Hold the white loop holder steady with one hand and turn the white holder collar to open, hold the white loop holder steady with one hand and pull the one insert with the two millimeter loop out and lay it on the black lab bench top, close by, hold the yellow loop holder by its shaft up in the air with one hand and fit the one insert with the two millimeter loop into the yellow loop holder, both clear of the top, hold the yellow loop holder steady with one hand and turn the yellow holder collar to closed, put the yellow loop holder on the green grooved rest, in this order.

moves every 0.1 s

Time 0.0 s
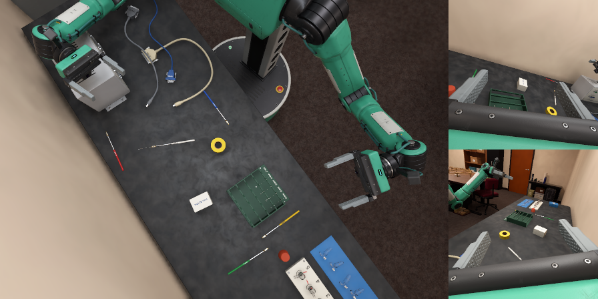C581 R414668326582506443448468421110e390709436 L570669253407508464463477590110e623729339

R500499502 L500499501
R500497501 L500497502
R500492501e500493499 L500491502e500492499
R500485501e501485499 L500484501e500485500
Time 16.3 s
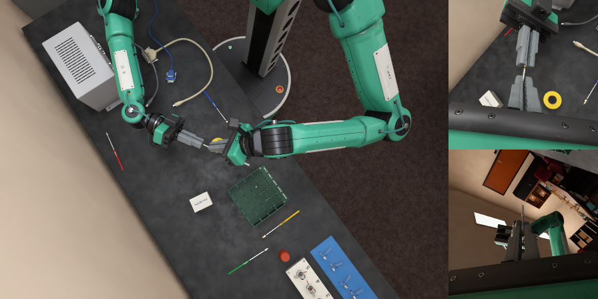C581 R481681285591501460525578558005e410679398 L486681283425566505539537584003e613674299

R501499502450499522500
R501499502450499522500
R501499502450499522500
R500499502450499522500
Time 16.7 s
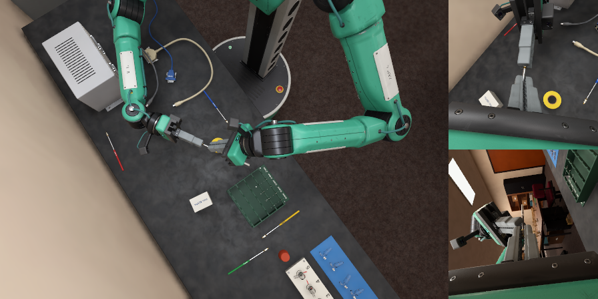C581 R481681285591501459493599487005e415685399 L486681283425566505539537584003e613674299

R501500502450499522500
R501500502450499522500
R501499502450499522500
R501499502450499522500
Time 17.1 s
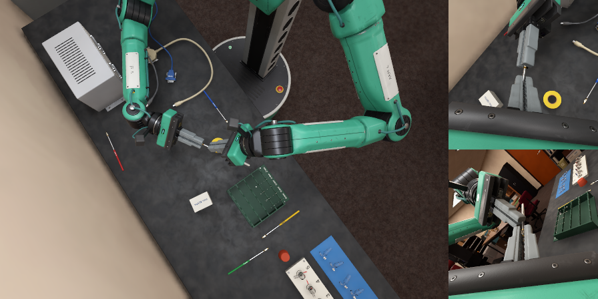C581 R481681285591501459466556425005e421689400 L486682283425566505539537584003e613674299

R501500502450498522500
R501500502453498521500
R500500501471499513500
R500499502490500504500
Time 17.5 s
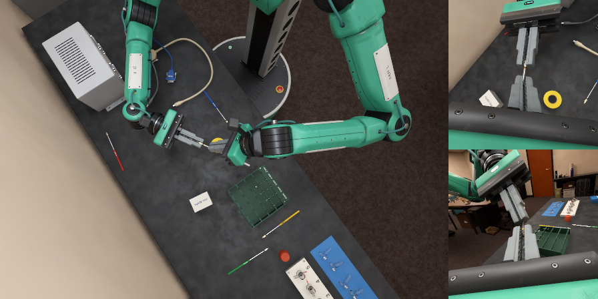C581 R481681285591501459459500409005e425692400 L486682283426567505539537584003e613674299

hold
hold
R501499501500499500513
hold
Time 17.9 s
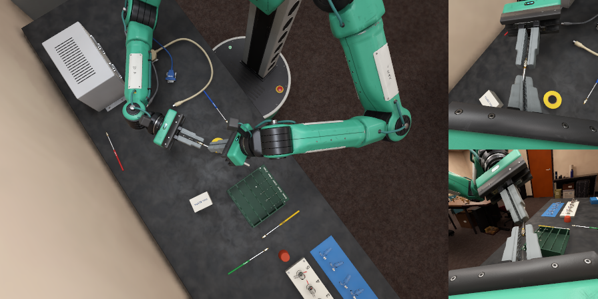C581 R481681285592501460460500408018e425692400 L486681283425566505539537584003e613674299

hold
hold
R499498502
R498497502501500502500
R497495503502501505500
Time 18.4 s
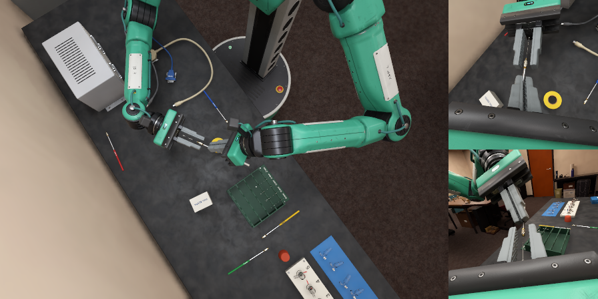C581 R480681285592502460460500408018e425692399 L486681283425566505539537584003e613674299

R494492504504501510500
R492489505506500514500
R491489505507500516500
R492492505507500516482
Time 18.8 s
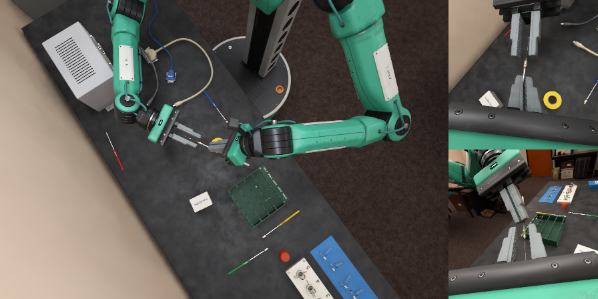C581 R478677286589523460459500409018e414683399 L486681283425566505539537584003e613674299

R492495504507500517500
R493498504508500517500
R493499504508500517500
R493499505507499517500
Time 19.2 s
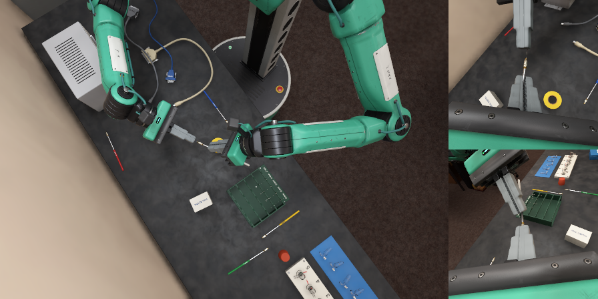C581 R475677287580549464459500409000e406670395 L486681283425566505539537584003e613674299

R494499505507499517500
R494499504507500515510
R495499503505500512509
R497499502503500508500
